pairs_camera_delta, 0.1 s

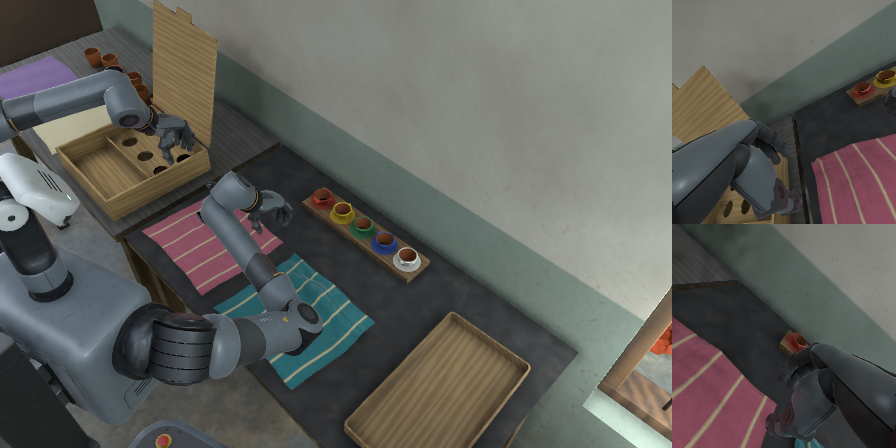R -179 -3 1463, -1 70 71, 68 -52 52, 46, tips 17 16 124, 26 78 125, 6 78 125, -15 79 121. L -403 -184 1418, -1 69 72, -46 64 -61, 47, tips 17 -15 124, 26 -78 125, 6 -79 125, -15 -79 121. Base. Camera 1945, 0 -68 -73

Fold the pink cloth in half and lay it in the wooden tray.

R: position x=-2 y=+1 z=-7 rotation rx=+0.7 ry=+0.4 rz=-0.4 grip=-1 thumb thumb_x=+0 thumb_y=+0 thumb_z=+0 index index_x=+0 index_y=+0 index_z=+0 middle middle_x=+0 middle_y=-1 middle_z=+0 ring ring_x=+0 ring_y=+0 ring_z=+0 | L: position x=-3 y=+2 z=-8 rotation rx=+0.5 ry=+0.1 rz=-0.1 grip=-1 thumb thumb_x=+0 thumb_y=+0 thumb_z=+0 index index_x=+0 index_y=+0 index_z=+0 middle middle_x=+0 middle_y=+0 middle_z=+0 ring ring_x=+0 ring_y=-1 ring_z=+0 | base forward=-42 left=+1 turn_left=-1.7
